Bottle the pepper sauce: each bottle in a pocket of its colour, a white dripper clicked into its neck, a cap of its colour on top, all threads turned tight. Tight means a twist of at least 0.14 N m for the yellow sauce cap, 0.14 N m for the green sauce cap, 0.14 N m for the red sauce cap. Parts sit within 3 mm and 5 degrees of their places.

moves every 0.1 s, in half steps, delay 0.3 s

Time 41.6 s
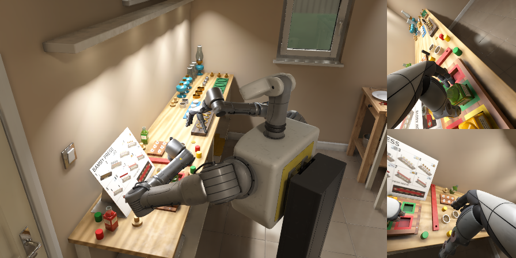C528 R509690608500600500426500568104t509490633i525612635m507613635r489613631e612665606 L479738570474596488483483403061t512488634i526411635m507411636r489454565e456691469

L471408419501486497500
L463418406501476494500
L453432397503464493500r500500501
L447442396504456491500
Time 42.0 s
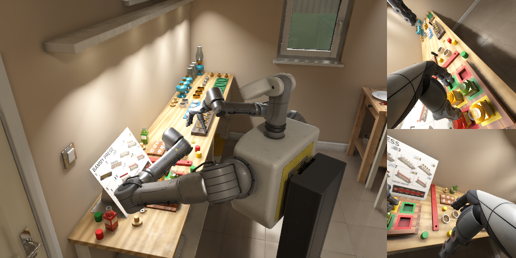C528 R509690608500600500426500568104t509490633i525612635m507613635r489613631e612665606 L475717559476596489488485402066t512490634i526409635m507408636r489456571e447683462

L441454398505448490500
L433460400506440491500
L426468407509436492500
L417474412510432494500
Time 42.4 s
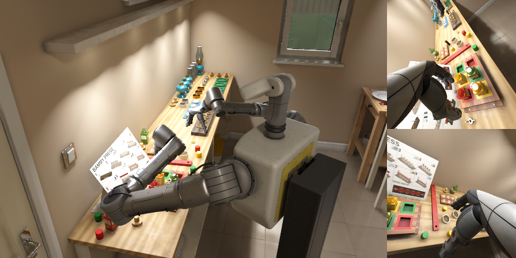C528 R509690608500600500426500568104t509490633i525612635m507613635r489613631e612665606 L464705538486598487518490402066t512490634i526409635m507408636r489456571e441682444

L408480420511432495500
L401484427512434497500
L392492435511440498500
L389502442510448501500
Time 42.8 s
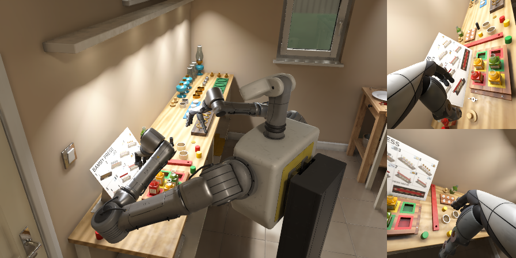C528 R509690608500600500426500568104t509490633i525612635m507613635r489613631e612665606 L448699521497600492560495420066t512490634i526409635m507408636r489456572e439683427

L387522450508458502500e507500446
L393548456506468501500e512506450
L412576465504480502500e519520458
L438598475
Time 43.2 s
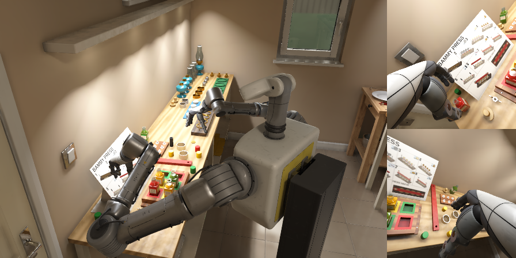C528 R509690608500600500426500568104t509490633i525612635m507613635r489613631e612665606 L428699511500600498583499445066t512490634i526409635m507408636r489456572e440683417

L468606487
L490600495
L501576497
L502548499
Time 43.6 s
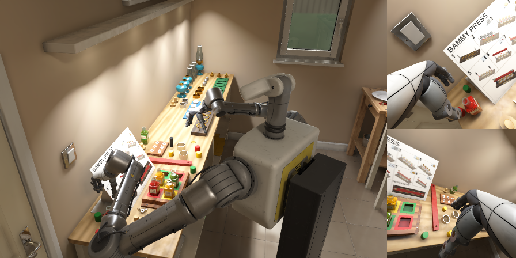C528 R509690608500600500426500568104t509490633i525612635m507613635r489613631e612665606 L410719505501600501589500455066t512490634i526409635m507408636r489456572e445689407

L502524499
hold
hold
hold
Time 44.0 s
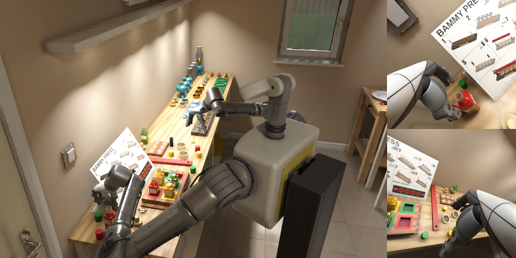C528 R509690608500600500426500568104t509490633i525612635m507613635r489613631e612665606 L410730505500600501589500455066t512490634i526409635m507408636r489456572e448694406

hold
hold
L503498501
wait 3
L502512499t501497500i500504500m500504500
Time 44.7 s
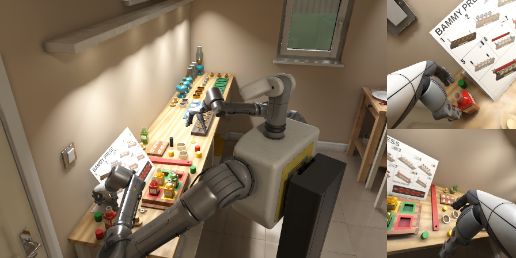C528 R509690608500600500426500568104t509490633i525612635m507613635r489613631e612665606 L410731505500600501589501455066t512490634i526409635m507408636r489456572e449695406

L500530500t501495500i500505500m500505500
L500556500i500505500m500505499e510518505
L502572499497500499500t501496500i500505500m500506499
L502564499t501496500i500505500m500505500
L502542499t501496500i500505500m500505500
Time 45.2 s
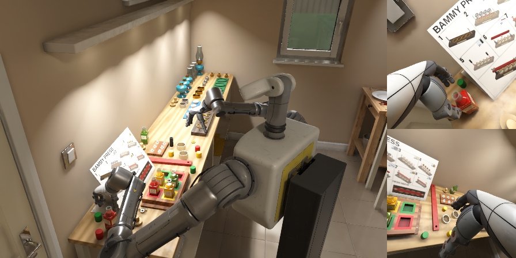C528 R509690608500600500426500568104t509490633i525612635m507613635r489613631e612665606 L410735505500600501589500455059t512487634i526412635m507412636r489456572e450697406

L501520497t501496500i500505500m500505500
Lt501496500i500505500m500505500
Lt501496500i500505500m500505500
Lt501496500i500501500m501500500
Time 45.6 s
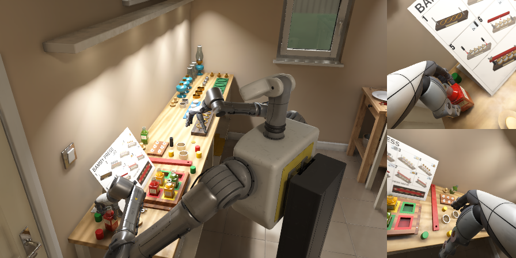C528 R509690608500600500426500568104t509490633i525612635m507613635r489613631e612665606 L410747505500600499589499455048t513483634i526418635m506418635r489456572e453701407

Lt500499500i499501500m500501500
Lt500492499i499505499m500504499r500500499
Lt501485497i499510498m499509497r500500497
L503496498t501479495i499512497m500511496
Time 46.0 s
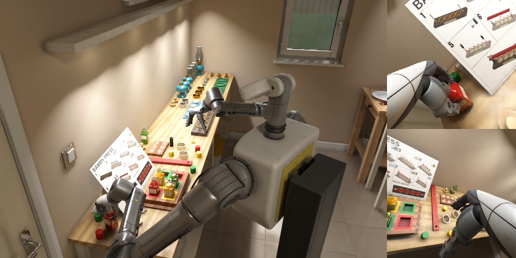C528 R509690608500600500426500568104t509490633i525612635m507613635r489613631e612665606 L410748505500600499589500455042t514479634i526421636m507421635r489456572e453701407

L503482498t501480496m500510497r500500497
L502464499t501479495i499512497m500511497r500500497
L500432500t501479495i499511498r500500497
L502404499t501478495r500500497
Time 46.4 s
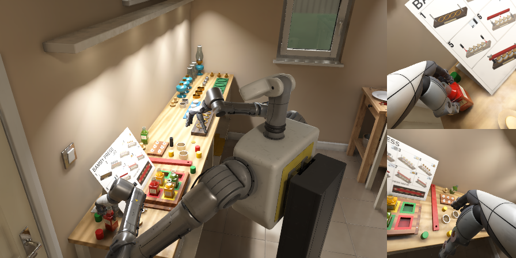C528 R509690608500600500426500568104t509490633i525612635m507613635r489613631e612665606 L410748505500600499589499455039t514478634i526423635m507423635r489456569e453700406

L503380501t501478495r500500497e464450506
L507372503t501479495r500499497e461444513
L523376511500502500500t501479495r500499497e465452524
L547392523500504500500t501479495e472466538
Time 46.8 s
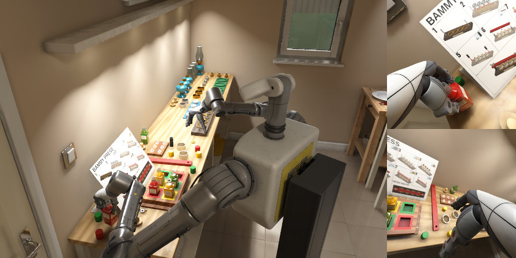C528 R509690608500600500426500568104t509490633i525612635m507613635r489613631e612665606 L410733505500600500589500455039t514478634i526423635m507423635r489456565e448694407

L575414538500510500500t501479495r500499498e478480551
L595434551499518498500t501478495e485492563
L608456560499530498500t501479495r499499499e492498566
L612474567500538500500t501479495r499499499e496502566
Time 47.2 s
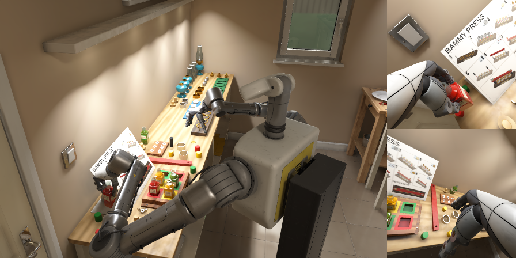C528 R509690608500600500426500568104t509490633i525612635m507613635r489613631e612665606 L415711508499600500589501454039t514478634i526423635m507423635r489455562e443687410

L610488571500546500500t501479495e498504565
L603494575499554498500t501479495
L596498582501560497500t501478495
L589498586502560499500t501478495
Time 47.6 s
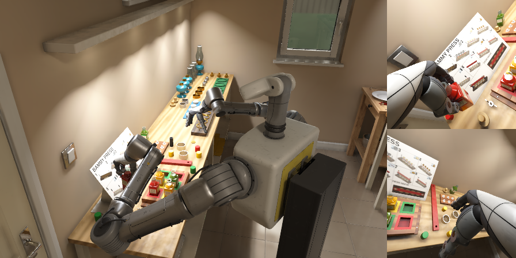C528 R509690608500600500426500568104t509490633i525612635m507613635r489613631e612665606 L439702521499600500576501435039t514478634i526423635m507423635r489454560e441687426

L583498592502562499500t501479495
L576496596501562497500t501479495
L570496602501560497500t501479495
L562496607502556499500t501478495
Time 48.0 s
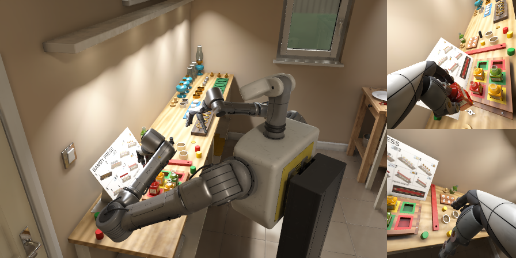C528 R509690608500600500426500568104t509490633i525612635m507613635r489613631e612665606 L458702539499600499543500410039t514478634i526423635m507423635r488454560e442686441

L556502613503550498500t501478495
L550510615503542498500t501478495
L546528613503534501500t501479495
L540546607503524501500t501478495
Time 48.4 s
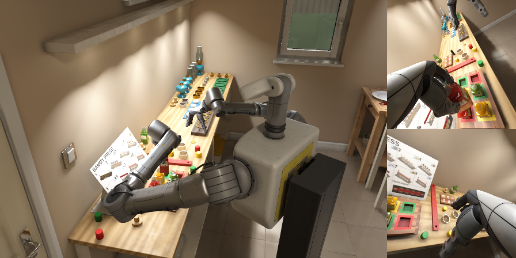C528 R509690608500600500426500568104t509490633i525612635m507613635r489613631e612665606 L472702561499600498502498400039t514478634i526423635m507423635r488454560e445681460

L530570587504514500500t501478495
L521588560t501478495
L511598529t501478495
L504594507503500501500t501478495
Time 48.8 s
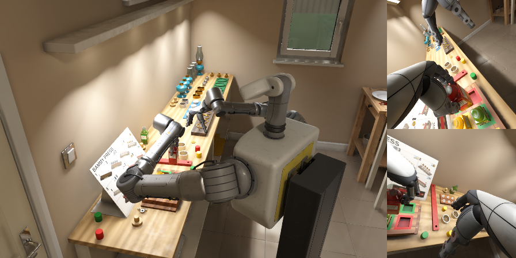C528 R509690608500600500426500568104t509490633i525612635m507613635r489613631e612665606 L481710584500600498480498402039t514478634i526423635m507423635r488454560e455680478

L501572497t501478495
L502546496t501478495
L501520497t501478495
Lt501478495
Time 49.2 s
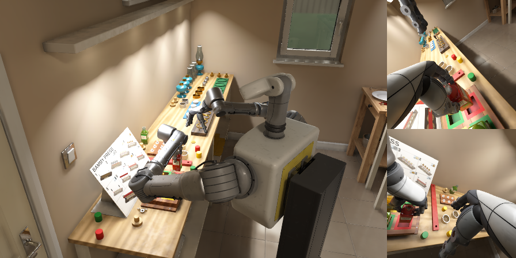C528 R509690608500600500426500568104t509490633i525612635m507613635r489613631e612665606 L483730590500600499479499402039t514478634i526423635m507423635r488454560e461688480

Lt501478495
Lt501478495
Lt501478495
Lt501478495
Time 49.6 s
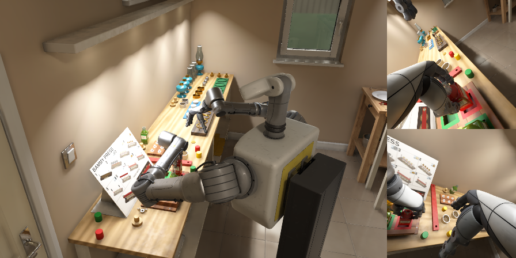C528 R509690608500600500426500568104t509490633i525612635m507613635r489613631e612665606 L483734590500600500479500402039t514478634i526423635m507423635r488454560e462690479

L501496494t501478495
Lt501478495
L500496496t501478495
Lt501478495
Lt501478495
Lt501478495m499510497
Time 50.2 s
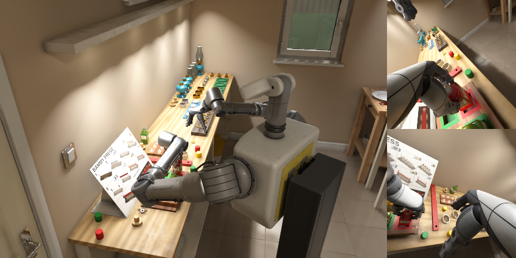C528 R509690608500600500426500568104t509490633i525612635m507613635r489613631e612665606 L483734590500600500479500402039t514478634i526423635m507423635r488454560e462690479

L501500494t501478495
L502508496500498500500t501478495
L502518496t501478495
L502530496t501478495
L502534496t501478495
L501532497t501478495
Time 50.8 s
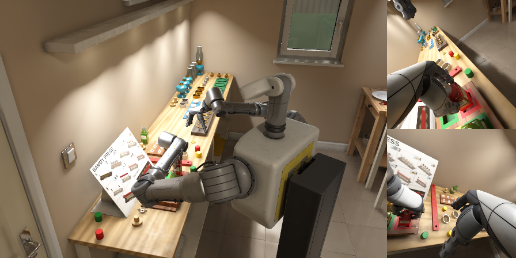C528 R509690608500600500426500568104t509490633i525612635m507613635r489613631e612665606 L483735590500600500479500402039t514478634i526423635m507423635r488454560e462691479

L500522496t501478495
L500514496t501478495
Lt501478495
L501500497t501478495
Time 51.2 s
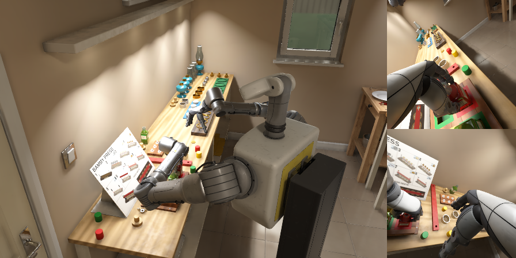C528 R509690608500600500426500568104t509490633i525612635m507613635r489613631e612665606 L483743590500600500479500402039t514478634i526423635m507423635r488454560e464694478

Lt501478495
Lt501478495
Lt501478495
Lt500489498i499505499m500505499
Lt500499500i500500501m500501500
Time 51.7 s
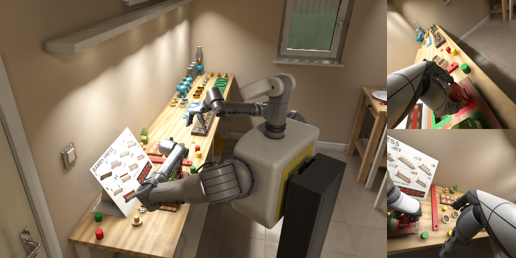C528 R509690608500600500426500568104t509490633i525612635m507613635r489613631e612665606 L483745590500600500480500402039t514478634i526423635m507423635r488454560e465694478

L500498496t500501500i500499500m500499500
hold
Lt500501500i500499500m500499500
Li500499500m500499500
L501490497t499505500i500495500m500495500r500500501
L501480497t499507500i500491500m500490500r500502505
L498462497t498509500i500489500m500489500r501503507e485476507
L495442496m500492500r501503507
L479432497500504500500r500501506
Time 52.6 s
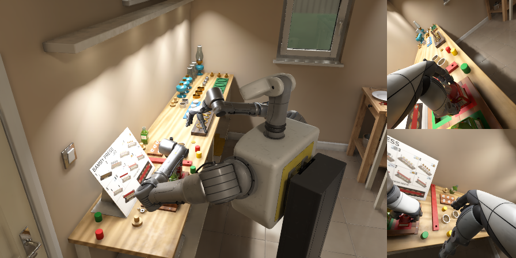C528 R509690608500600500426500568104t509490633i525612635m507613635r489613631e612665606 L483744590500600500480500402048t513482634i526418636m507418635r488454561e464694478

L454434493499510503500r500500504
L426444492501520506500
L407462490504532510500r500500501
L402484490505536508500r500500501
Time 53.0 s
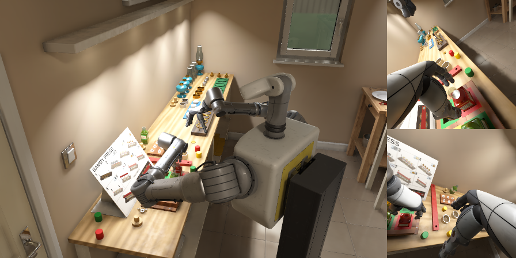C528 R509690608500600500426500568104t509490633i525612635m507613635r489613631e612665606 L481734590499600500479500402065t512490634i526409636m507409635r489457568e461689478

L412502491504528507500
L435516491503518505500
L464520494
L485518495
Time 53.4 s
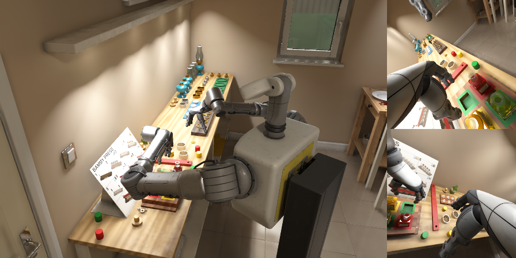C528 R509690608500600500426500568104t509490633i525612635m507613635r489613631e612665606 L461727588494600503457500410066t512490634i526409636m507408635r489457571e452677477

hold
hold
L501498497
hold
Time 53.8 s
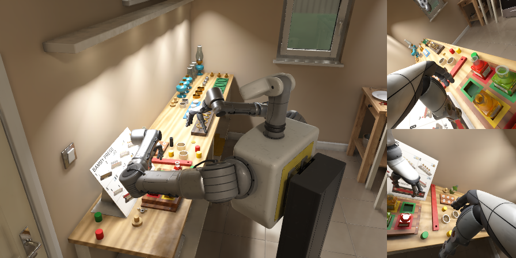C528 R509690608500600500426500568104t509490633i525612635m507613635r489613631e612665606 L453731588492600505452500412066t512490634i526409636m507408635r489457571e452677478

hold
B500499500
B502495502
B504490504
B506484506
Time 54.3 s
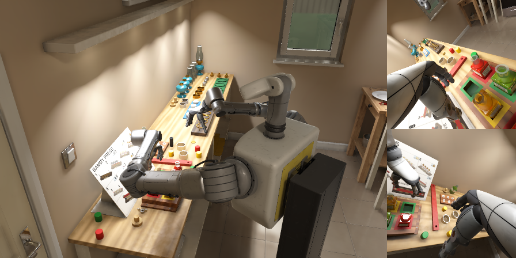C528 R509690608500600500426500568104t509490633i525612635m507613635r489613631e612665606 L453731588492600505452500412066t512490634i526409636m507408635r489457571e453677478

B507479508
B509473511
B511468513
B513463515
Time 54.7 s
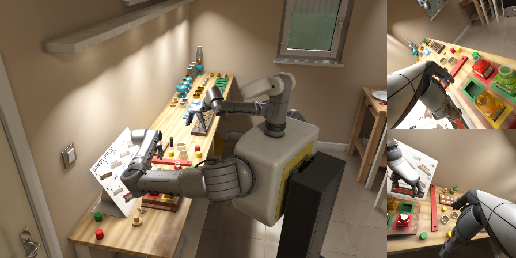C528 R509690610500600500426500567104t509490633i525612635m507613635r489613631e612665610 L453731590492600505453500412066t512490634i526409636m507408635r489457571e454677480

B515459516
B516455518
B518451520
B519447521
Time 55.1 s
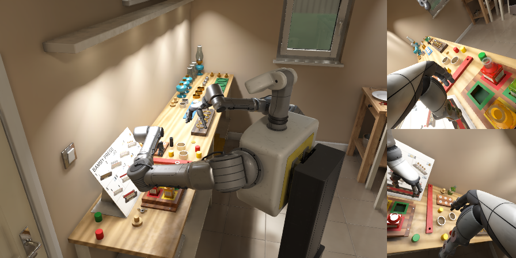C528 R509690621500600500423500564104t509490633i525612635m507613635r489613631e612665624 L454731598492600504457500410066t512490634i526409636m507408635r489457571e459677488

B521443522
B522440524
B523437525
B524435526
